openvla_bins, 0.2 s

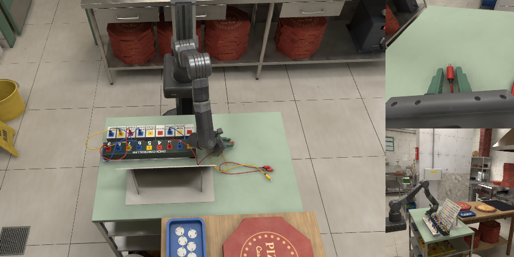R 192 73 1810, 76 6 65, 40 74 -54, 25. Base. Camera 1536, -1 -58 -81

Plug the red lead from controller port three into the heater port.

128 129 129 128 128 128 57 128 128 128
